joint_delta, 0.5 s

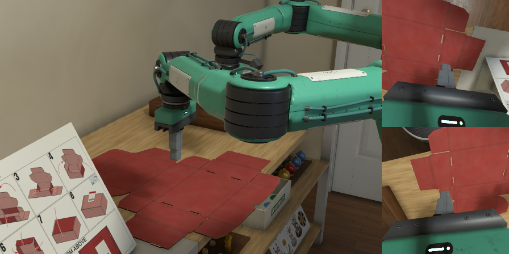R joints 95 10 -92 92 -86 89 -95, 541 65 183, 0 -1 -100, 6 100 -1, 0. L joints 97 61 -99 108 92 -86 42, 553 343 154, 0 0 -100, 6 100 0, 0. Torso joints 585. Base. Camera 19 1403 664, 40 -85 -35, -90 -43 2

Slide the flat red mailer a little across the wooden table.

R440421454395448442489500 L443443488461462556505501 T503 B500500500
